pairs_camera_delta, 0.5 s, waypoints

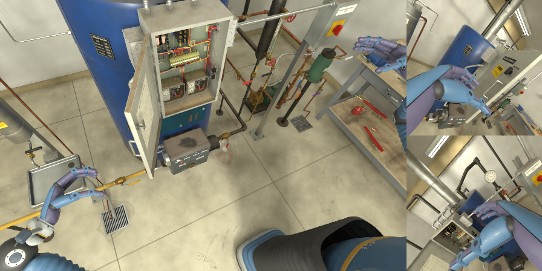R 500 -241 658, -100 -4 -1, 3 -83 56, 116, tips 15 -27 139, 23 111 142, 6 111 142, -11 111 137. L -321 143 651, 87 -31 39, 47 77 -42, 60, tips 15 -4 143, 23 -79 142, 6 -79 142, -10 -80 138. Camera 1998, 7 -52 -85

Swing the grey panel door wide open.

done
